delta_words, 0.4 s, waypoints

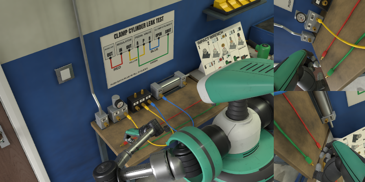R 411 1088 1262, 37 89 27, -58 0 81, 8, tips 17 31 106, 18 63 108, 6 43 74, -10 40 66, -21 39 60. L -94 1085 927, -39 89 -24, 53 1 -85, 7, tips 18 -31 106, 18 -63 107, 7 -43 74, -10 -40 66, -22 -39 60. Base. Camera 1139, -4 62 78, 100 6 0

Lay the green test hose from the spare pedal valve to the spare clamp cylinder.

R right 2 down 5 near 2 cw 1 open 1t500500500i500500500m500500499r500501499l500500500 L left 4 down 9 near 7 ccw 1 open 1t500501500i500500500m500499499r500500500l500500500 B500500500
